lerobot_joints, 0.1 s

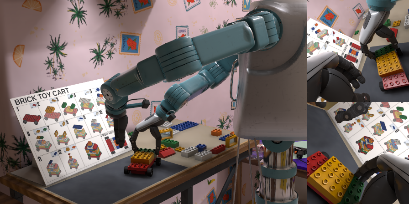R joints 52 -12 -86 70 9 -80 81, 429 143 62, 2 0 -100, 100 8 2, 57, tips 15 9 124, 24 81 125, 7 81 125. L joints 79 65 -99 97 105 -37 -41, 460 280 135, 0 0 -100, -50 87 0, 20, tips 15 -29 124, 24 -64 125, 6 -65 125. Torso joints 382. Base. Camera -130 1506 585, 35 -91 -23, -93 -36 -2
{"right_j1.pos": 52.0, "right_j2.pos": -11.6, "right_j3.pos": -86.4, "right_j4.pos": 70.4, "right_j5.pos": 9.3, "right_j6.pos": -79.7, "right_j7.pos": 81.4, "right_grip.pos": 60, "right_thumb_x.pos": 15.1, "right_thumb_y.pos": 9.2, "right_thumb_z.pos": 124.4, "right_index_x.pos": 24.1, "right_index_y.pos": 81.4, "right_index_z.pos": 125.5, "right_middle_x.pos": 6.7, "right_middle_y.pos": 81.3, "right_middle_z.pos": 125.4, "left_j1.pos": 78.9, "left_j2.pos": 64.9, "left_j3.pos": -98.8, "left_j4.pos": 97.3, "left_j5.pos": 105.1, "left_j6.pos": -36.9, "left_j7.pos": -41.1, "left_grip.pos": 21, "left_thumb_x.pos": 14.9, "left_thumb_y.pos": -29.3, "left_thumb_z.pos": 124.3, "left_index_x.pos": 23.5, "left_index_y.pos": -64.1, "left_index_z.pos": 125.2, "left_middle_x.pos": 6.1, "left_middle_y.pos": -64.6, "left_middle_z.pos": 125.0, "t1.pos": 382.0, "forward.pos": 0.0, "left.pos": 0.0, "turn_left.pos": 0.0}

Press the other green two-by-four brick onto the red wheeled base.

{"right_j1.pos": 52.0, "right_j2.pos": -11.6, "right_j3.pos": -86.4, "right_j4.pos": 70.3, "right_j5.pos": 9.3, "right_j6.pos": -79.7, "right_j7.pos": 81.4, "right_grip.pos": 44, "right_thumb_x.pos": 17.2, "right_thumb_y.pos": 41.4, "right_thumb_z.pos": 118.3, "right_index_x.pos": 22.8, "right_index_y.pos": 65.6, "right_index_z.pos": 123.5, "right_middle_x.pos": 5.8, "right_middle_y.pos": 64.9, "right_middle_z.pos": 121.9, "left_j1.pos": 78.9, "left_j2.pos": 64.9, "left_j3.pos": -98.8, "left_j4.pos": 97.3, "left_j5.pos": 105.1, "left_j6.pos": -36.9, "left_j7.pos": -41.1, "left_grip.pos": 22, "left_thumb_x.pos": 15.0, "left_thumb_y.pos": -26.8, "left_thumb_z.pos": 124.3, "left_index_x.pos": 23.5, "left_index_y.pos": -66.7, "left_index_z.pos": 125.1, "left_middle_x.pos": 6.1, "left_middle_y.pos": -67.1, "left_middle_z.pos": 125.0, "t1.pos": 382.1, "forward.pos": -0.1, "left.pos": -0.1, "turn_left.pos": 0.0}
